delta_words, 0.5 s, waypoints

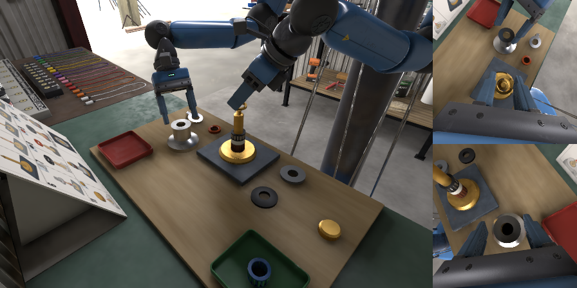R -106 338 581, 22 82 -53, -92 0 -39, 68. L 44 256 514, -51 82 26, 46 0 89, 34. Base. Camera 441, -2 60 80, 100 3 0

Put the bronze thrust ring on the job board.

R right 48 up 31 near 11 close 13 L right 68 down 14 near 51 tipaway 0 close 9 B500500500
